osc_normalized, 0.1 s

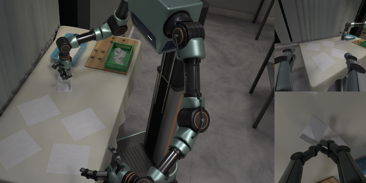R 385 -369 804, 0 0 -100, 36 -93 0, 0, tips 0 -3 143, 12 7 145, -12 7 145. L 490 381 1027, 38 -89 -23, -92 -40 1, 126, tips 0 75 145, 12 -74 147, -12 -74 147. Base. Camera 774 1018 2064, -40 -61 -68, -88 46 11

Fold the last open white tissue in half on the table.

[-0.014, -0.005, -0.007, 0.000, 0.000, -0.108, 0.95, 0.000, 0.000, 0.000, 0.000, 0.000, 0.000, 0.000, 0.000, 0.000, 0.000, 0.000, 0.000, 0.000, 0.000, 0.000, -1.00, 0.000, 0.000, 0.000, 0.000, 0.000, 0.000, 0.000, 0.000, 0.000, 0.000, 0.000, 0.000]
